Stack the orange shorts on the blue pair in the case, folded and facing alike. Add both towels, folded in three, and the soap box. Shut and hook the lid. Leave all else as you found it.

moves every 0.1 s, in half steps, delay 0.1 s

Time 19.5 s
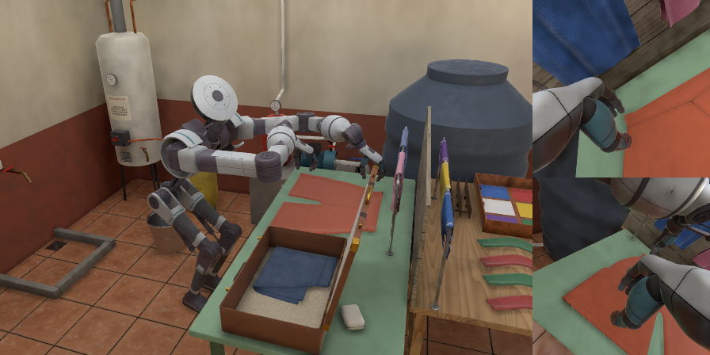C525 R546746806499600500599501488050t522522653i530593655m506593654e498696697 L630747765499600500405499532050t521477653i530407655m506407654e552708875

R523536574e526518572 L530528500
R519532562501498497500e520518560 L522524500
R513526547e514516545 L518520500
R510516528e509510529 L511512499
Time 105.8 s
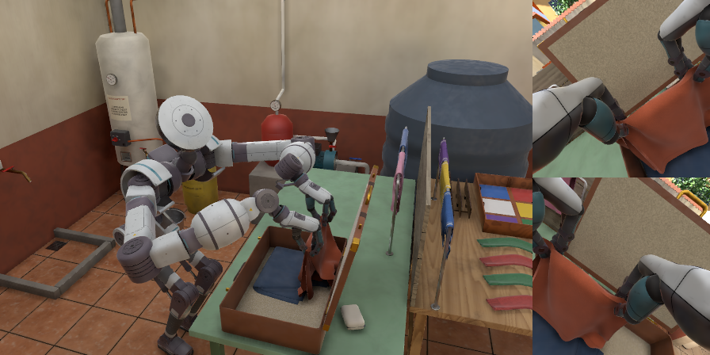C525 R532717571521598496596479482003t520537653i530562655m505561655e393701536 L547719615518598490414521546002t521459653i529436655m506437654e537694744

R464522512 L465520511
R464518512 L465518511500500500500
R467514510 L467514510
R472512508 L473510509
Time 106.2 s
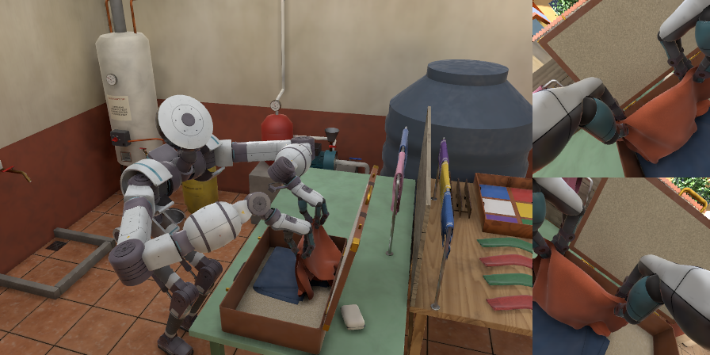C525 R525721574521598496596479482003t520537653i530562655m505561655e387703535 L540723617518598490414521546002t521459653i529436655m506437654e537696746

R479506507 L480506508
R488502504
L496500502
hold
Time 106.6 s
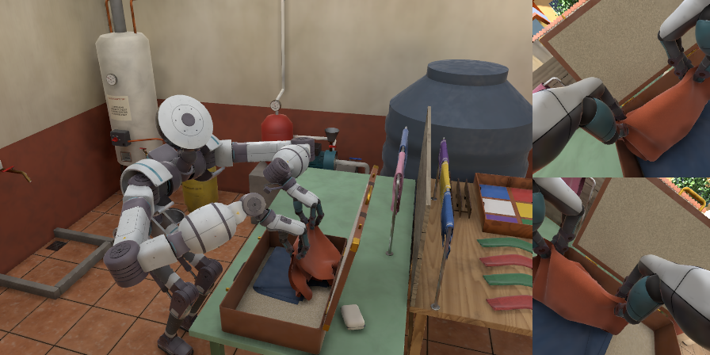C525 R522723575521598496596479482003t520537653i530562655m505561655e383704534 L536724619518598490414521546002t521459653i529436655m506437654e538697746

hold
hold
hold
R494504501 L496504502
R488510504 L491510505
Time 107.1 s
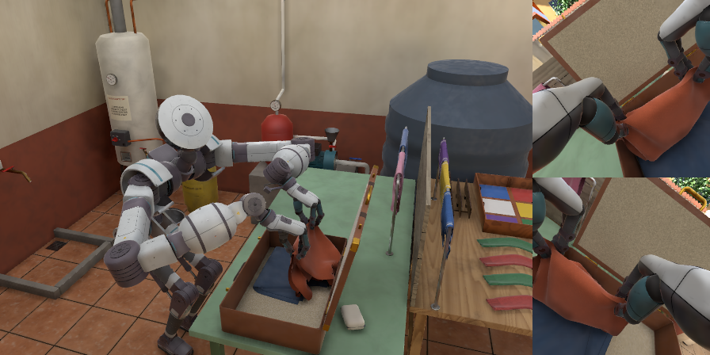C525 R522723575520598496596479482003t520537653i530562655m505561655e383704534 L536724619518598490414521546002t521459653i529436655m506437654e538697746

R483516507 L485516506
R481520507 L480520508
R475526508 L475526508e501506506
R473528509 L473530509
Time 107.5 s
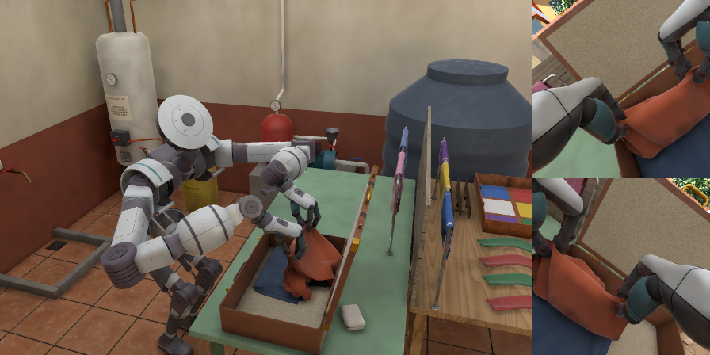C525 R518726576521598496596479482003t520537653i530562655m505561655e380705534 L533728620518598490414521546002t521459653i529436655m506437653e538698746

R472528510 L472528510
R472528510 L472528510
R472528510 L472528510
R472528510 L472528510
